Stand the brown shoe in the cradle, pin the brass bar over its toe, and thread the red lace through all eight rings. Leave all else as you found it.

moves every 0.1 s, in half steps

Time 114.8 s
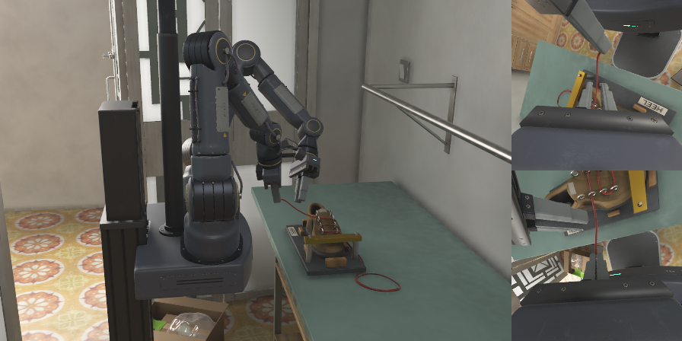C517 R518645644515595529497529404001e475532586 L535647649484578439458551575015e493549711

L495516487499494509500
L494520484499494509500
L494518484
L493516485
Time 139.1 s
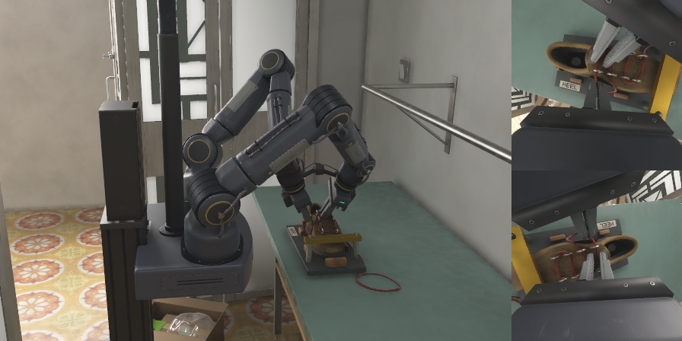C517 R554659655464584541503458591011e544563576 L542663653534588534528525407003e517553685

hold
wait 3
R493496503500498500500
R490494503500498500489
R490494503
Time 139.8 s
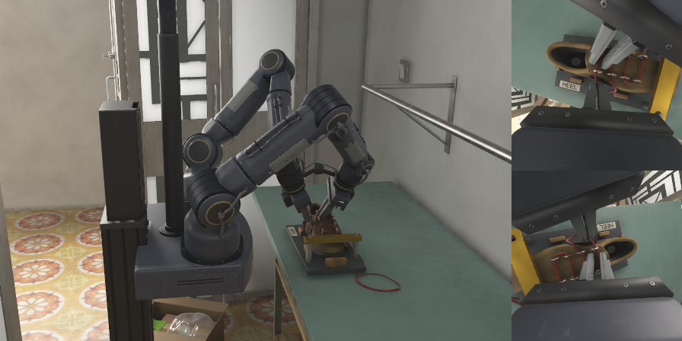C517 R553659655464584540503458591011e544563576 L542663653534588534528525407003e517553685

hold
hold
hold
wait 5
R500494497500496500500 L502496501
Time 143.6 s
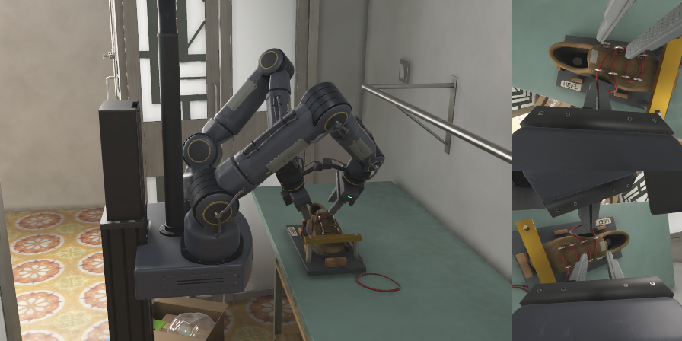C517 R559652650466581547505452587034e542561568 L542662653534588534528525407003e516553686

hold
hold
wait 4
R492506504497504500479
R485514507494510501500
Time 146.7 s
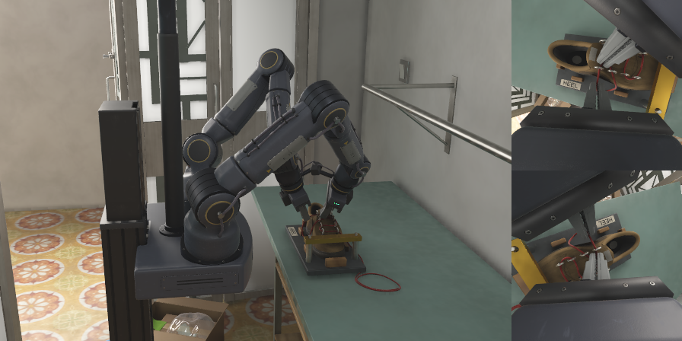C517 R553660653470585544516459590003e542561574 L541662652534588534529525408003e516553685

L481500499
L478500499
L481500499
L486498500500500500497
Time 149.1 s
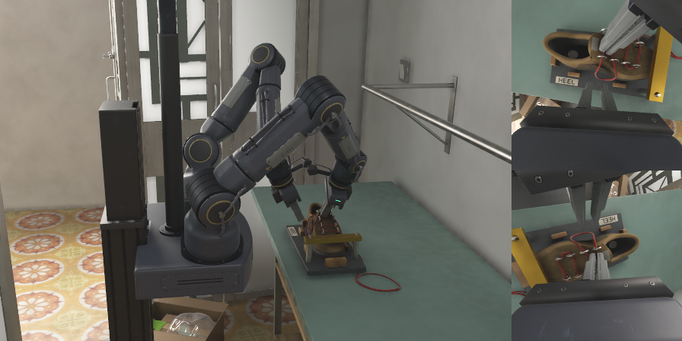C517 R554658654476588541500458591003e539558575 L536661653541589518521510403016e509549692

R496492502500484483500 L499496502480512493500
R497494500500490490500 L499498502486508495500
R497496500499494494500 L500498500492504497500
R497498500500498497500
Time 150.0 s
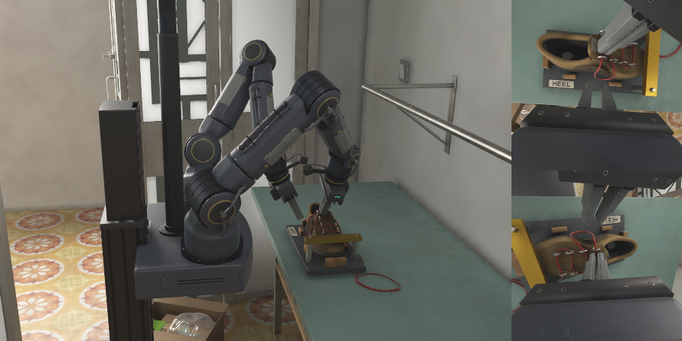C517 R553657654481590539489459590003e537555576 L536661653545589505515498401016e503548698

R508500503
R510502503503500500500
R510500503
R510500503
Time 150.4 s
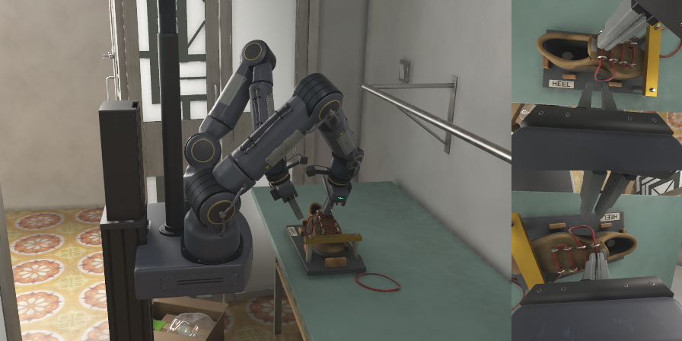C517 R556658655481590540489458590003e538557576 L536661653545589505515498401016e503548698

R509500501
R504500501
hold
hold
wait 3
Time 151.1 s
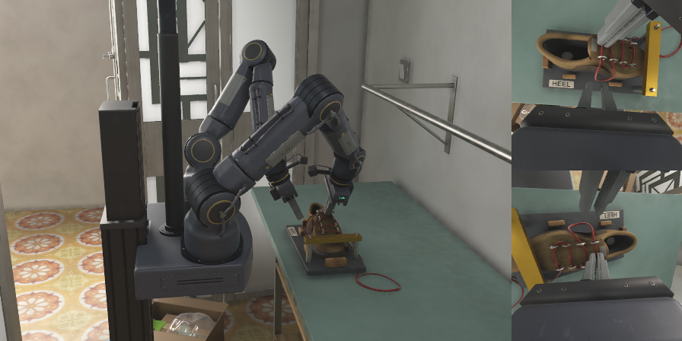C517 R557658655481590540489458590003e539557576 L536661653545589505515498401016e503548698

L505506503502500494500
L512514504503500490500
L516520504502500487500
L516520502501500488500
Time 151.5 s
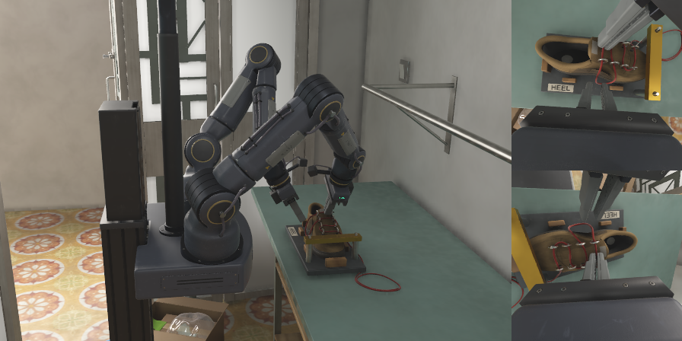C517 R557658655481590540489458590003e539557576 L539664654550586506515499401016e508551698

L512518504
L510516503
hold
L501504498
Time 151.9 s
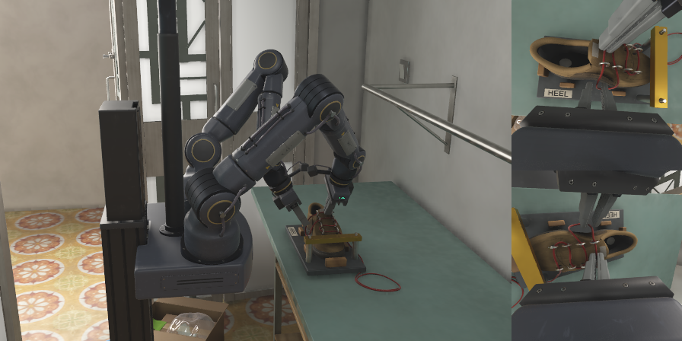C517 R557658655481590540489458590003e539557576 L541667654552585506515498401016e513555698

hold
L498498499500502500484
hold
hold
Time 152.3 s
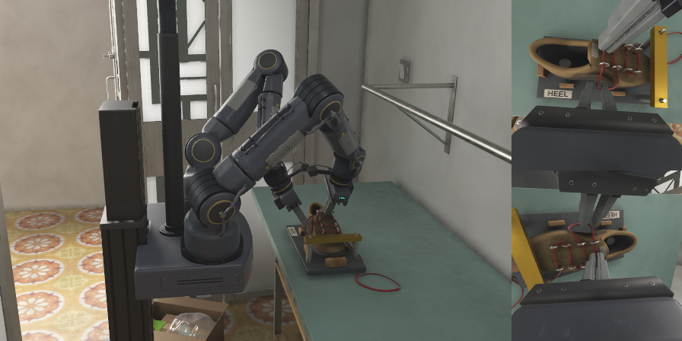C517 R557658655481590540489458590003e539557576 L541667654552585506514498401016e513555698

hold
L498500499
hold
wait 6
R500500500500500500510
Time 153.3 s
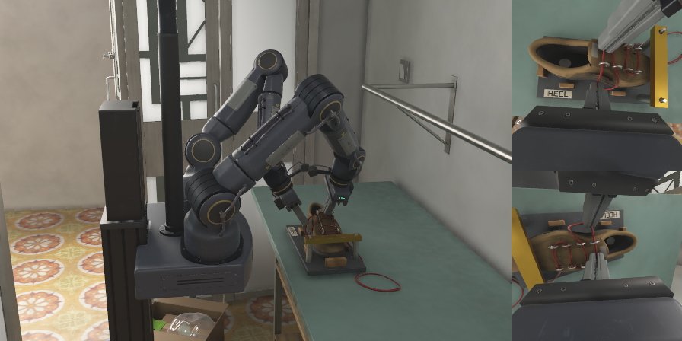C517 R557658655481590540489458590003e539557576 L541667654552585506514498401002e513555698

hold
hold
R498498499
hold
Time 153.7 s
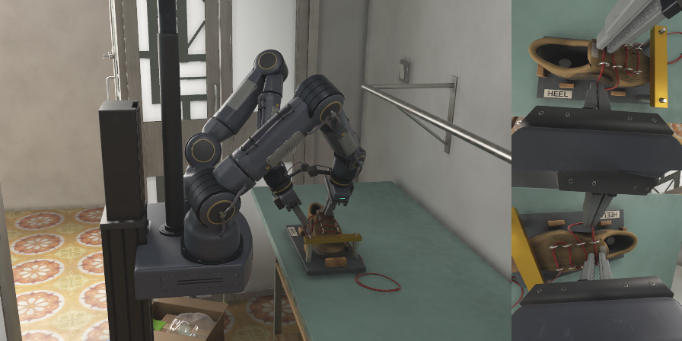C517 R557658655481590540489458590013e539558577 L541667654552585506514498401002e513555698

hold
R498492496500500503500 L498498499500498503500
R497478490500502507500 L498494499500498507500
R500470486499502512500 L500490497499500512500
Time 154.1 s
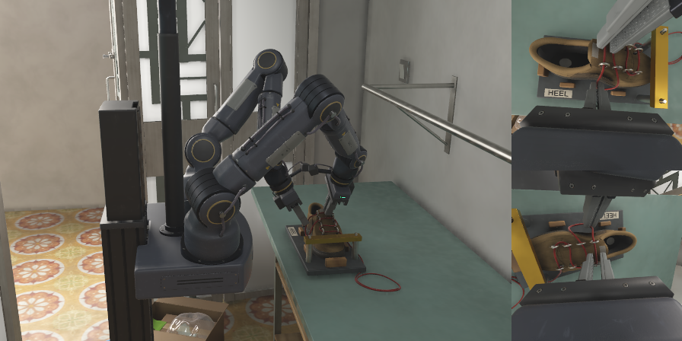C517 R557656655479589540490457590013e539557575 L541667654550586506515499401002e512554698

R505470486500502514500 L500488497498500513500
R517480490500502517500 L500488497498500513500
R533492494499504519500 L500488497496500512500
R541502498499504519500 L500490497499500509500
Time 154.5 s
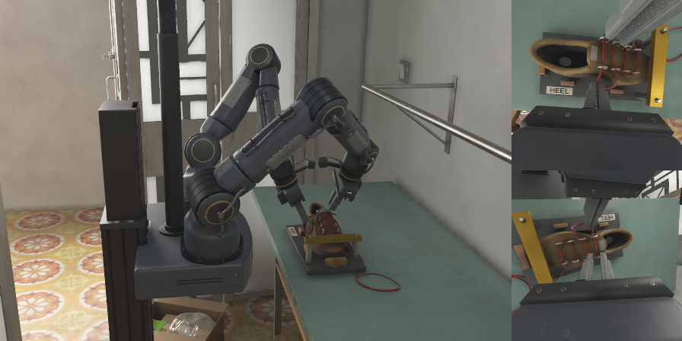C517 R560652652470587540497457590013e541560573 L541665654542590505515498401002e507550699

R537504500498502516500 L498494499499500504500
R524502500499500512500
R512500501
hold
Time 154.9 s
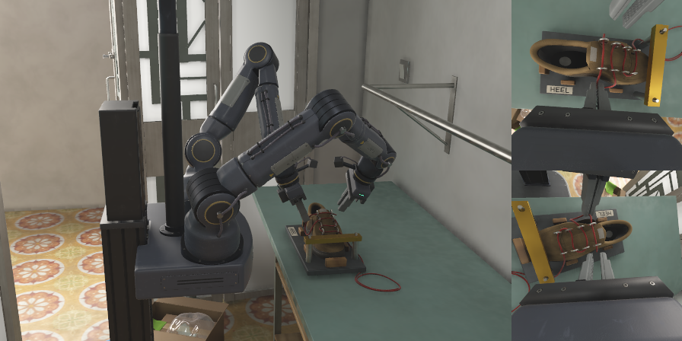C517 R566653653463584540501458591013e546566575 L541664654540591505515498401002e506550699

L498500499
hold
hold
hold
R496504502499500494500
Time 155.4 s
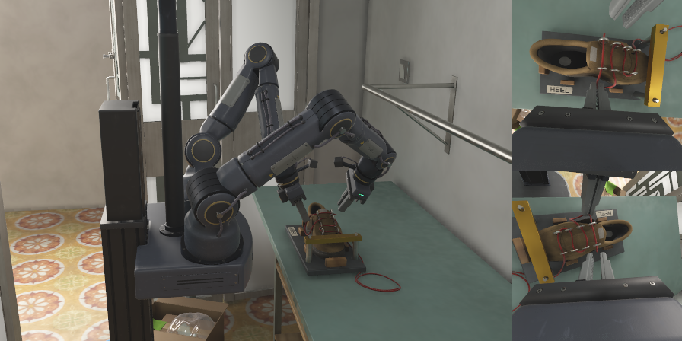C517 R566653653463584540501458591013e546566575 L541664654541591505515498401002e506550699

R494510505501500488500
R490516510502500484500
R489520512501498481500
R489520512500498483500
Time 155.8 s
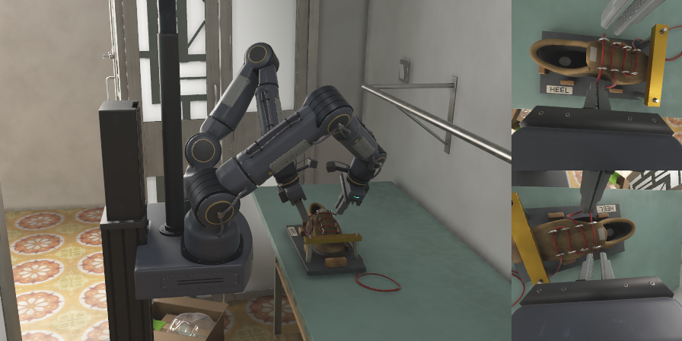C517 R565657655472587540495457590013e544564576 L541664654541591505515498401002e506550699

R490518507499500487500
R493516507500500493500e495496514
R494514505
R495510504
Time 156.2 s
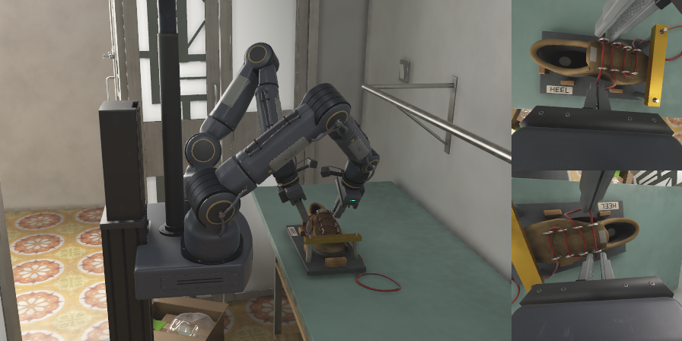C517 R564660656476589540493458590013e543563578 L541664654541591505515498401002e506550699

hold
hold
R498498499500500500487
hold
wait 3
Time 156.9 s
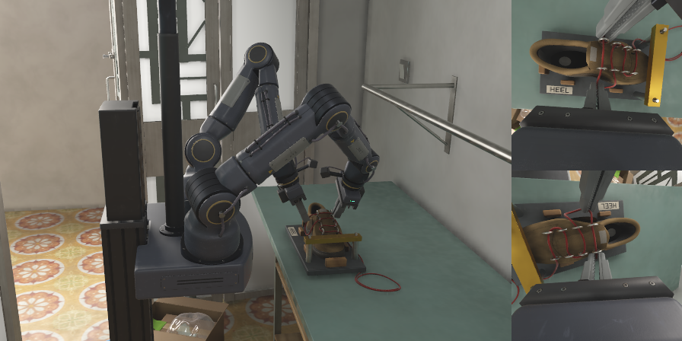C517 R564660656476589540494458590003e544563579 L541664654541591505515498401002e506550699

hold
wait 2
L498498499500500500514
hold
hold
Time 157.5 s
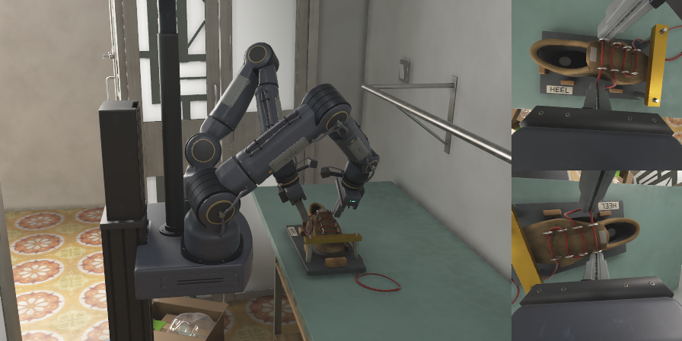C517 R564660656476589540494458590001e544563579 L541664654540591505515498401009e506550699

hold
hold
hold
R504498501498500499500 L496490499
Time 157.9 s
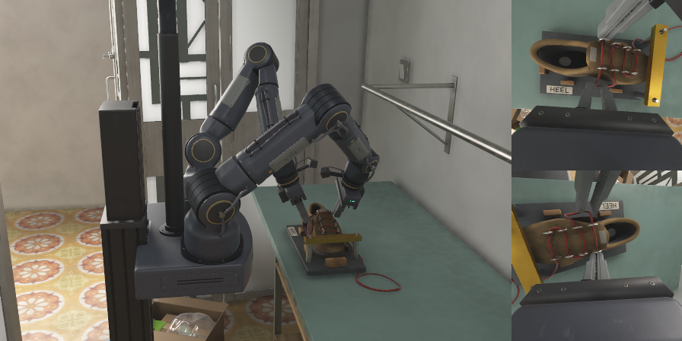C517 R564660656476589540494458590001e544563579 L541664654540591505515498401016e506550699

R518496503496500499500 L494474498
R534496504493500500500 L487456501500500500540
R550496506491498499500 L478444506500500500540
R559494508490498497500 L460442521500500500540
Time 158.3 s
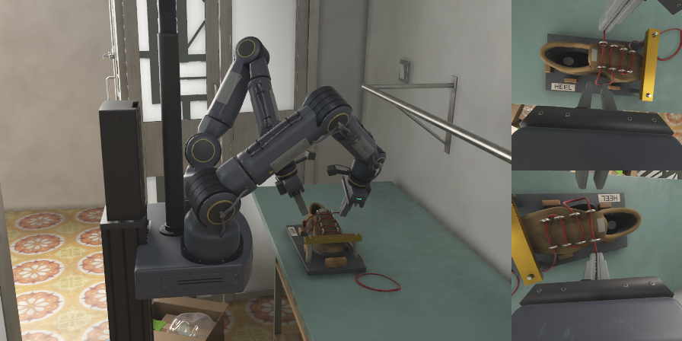C517 R570660657476590536493462592001e545566582 L539656654540591505515498401016e496544699

R562494510487498498500 L441444534500500500540
R562496510487498498500 L428446542500500500540
R563496511487496498500 L424446544500500500540
R556500508488498499500 L435454539500500500540
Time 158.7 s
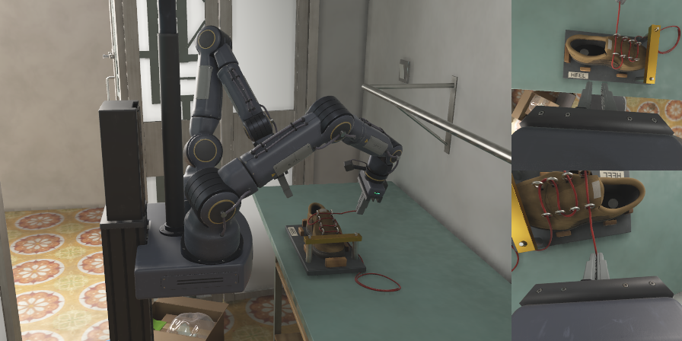C517 R583659659476593527491470595001e548574591 L526645662541591505515498401023e463536699

R541510508491498499500 L450466528500500500537
R523526502494500498500 L468478517
R498540499
R484550496498500499500
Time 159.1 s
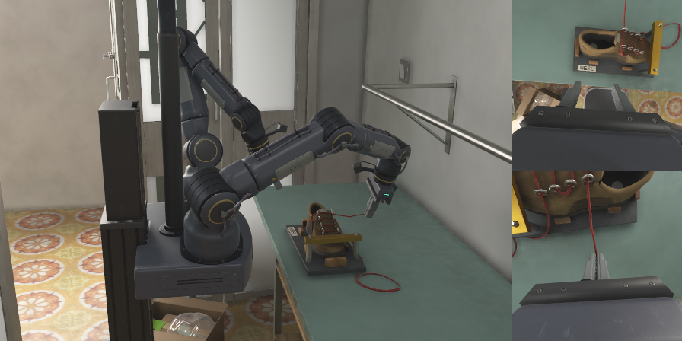C517 R589664660477595522490475596001e550581596 L519640667541591504515498401060e443536693

R473558493
R472554495 L497498500
R475542494
R484528496
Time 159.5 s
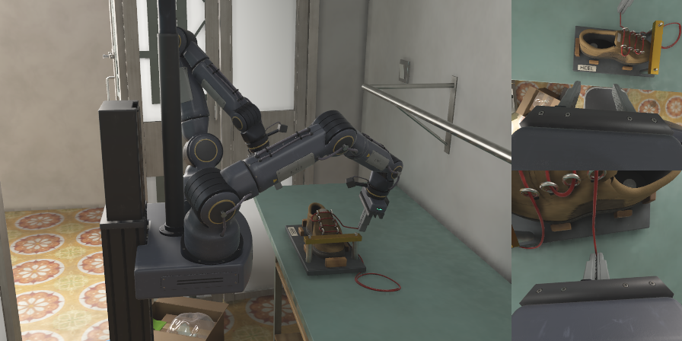C517 R583675660477595521490476596001e551582596 L519640667541591504515498401060e443536693

R492512497
hold
hold
R498498499
R498498499500500500529
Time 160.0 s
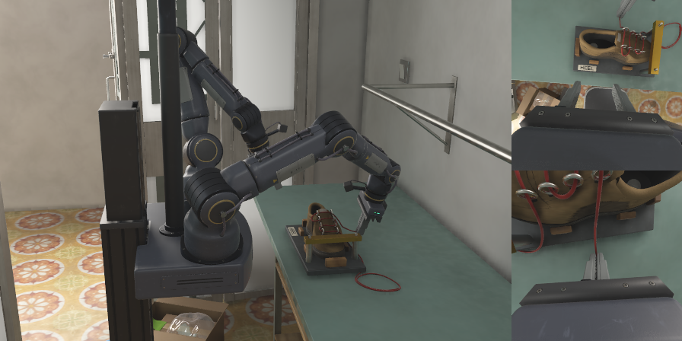C517 R583677659477595521490476596001e551583595 L519640667541591504515498401060e443536693

hold
hold
hold
hold
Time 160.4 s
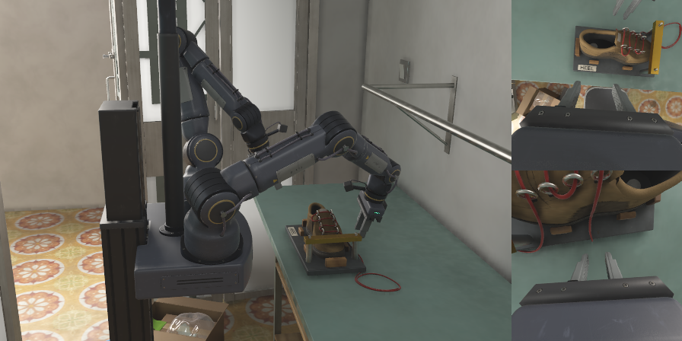C517 R583677659477595521490476596030e551583595 L519640667541591504515498401060e443536693

hold
R500490500500500500530
R504474501
R508454499500500497500
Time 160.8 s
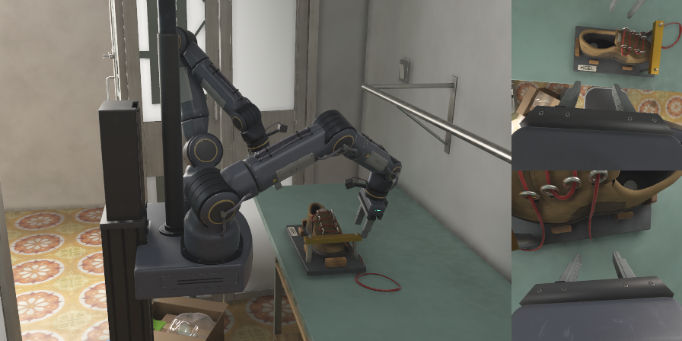C517 R583673660477595521490476597060e551582595 L519640667541591504515498401060e443536693

R512438494498500496500e486470502
R508432481498498496500
R502438462498498496500
R491448437498500496500
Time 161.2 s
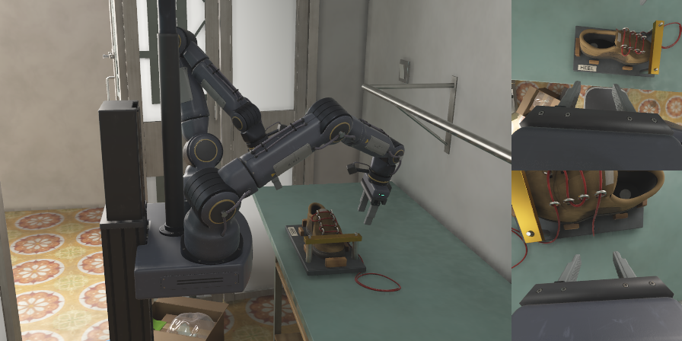C517 R585662656479596520488477597060e547574593 L519640667541591504515498401060e443536693

R482458418497500498500
R477462405497500498500
R473464400495500497500
R473464400496500495500
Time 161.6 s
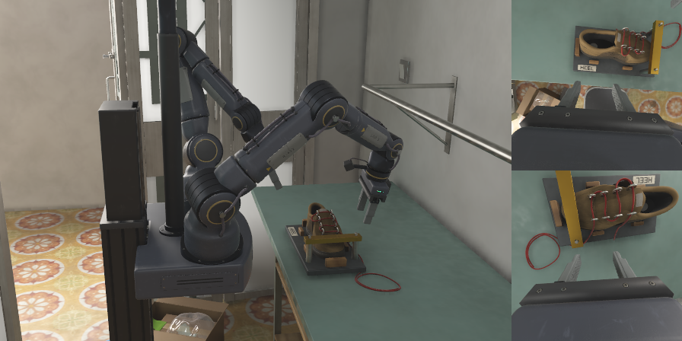C517 R580653636482597517488480597060e542561579 L519640667541591504515498401060e443536693

R474466405498498496500
R480472422497498498500
R483478438
R488486465
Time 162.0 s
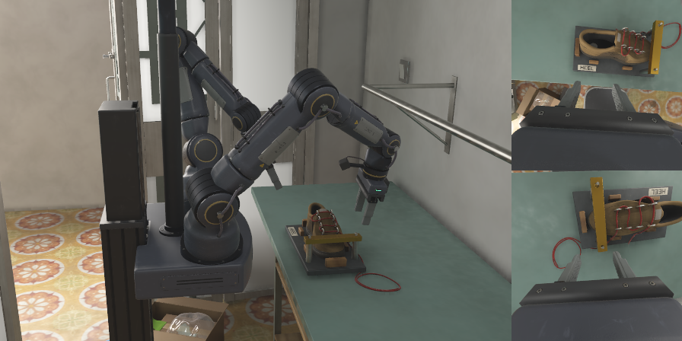C517 R577649622484597516487482597060e535553567 L519640667541591504515498401060e443536693

R494494484
hold
hold
hold
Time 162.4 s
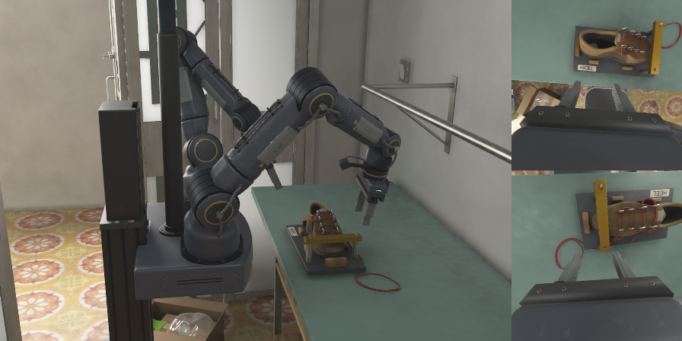C517 R576648620483597516487482597060e534552566 L519640667541591504515498401060e443536693

hold
hold
hold
hold
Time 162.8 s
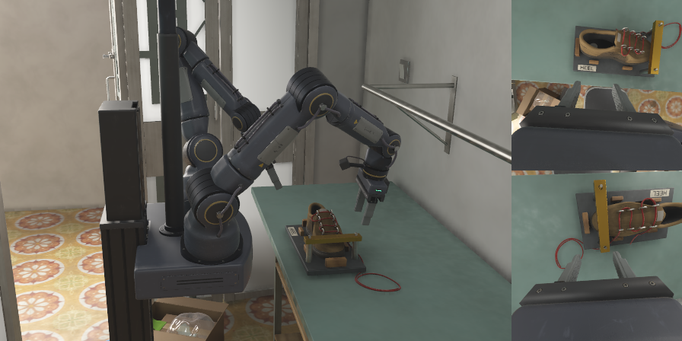C517 R576648620483597516487482598060e534552566 L519640667541591504515498401060e443536693

done
